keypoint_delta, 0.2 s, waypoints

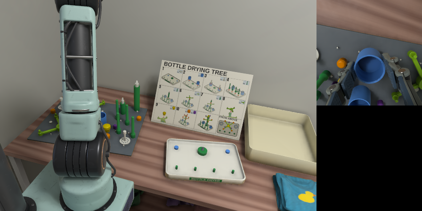R -252 663 782, 0 100 0, -96 0 -29, 52. Base. Camera 747, 3 57 82, 100 -5 0

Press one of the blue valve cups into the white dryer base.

R539473500491499498510499498 B500500500
